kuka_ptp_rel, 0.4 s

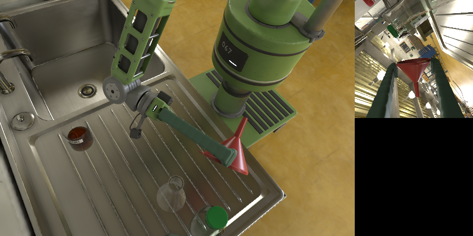R joints -3 65 91 71 95 -39, 535 325 1070, -38 92 -5, -42 -22 -88, 109. Torso joints 99. Camera 806 417 1602, -37 -38 -85, -82 56 11

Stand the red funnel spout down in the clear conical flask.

PTP_REL {A1 0.91, A2 -1.09, A3 -1.42, A4 2.20, A5 1.70, A6 -13.98}
GRIP(106.1)
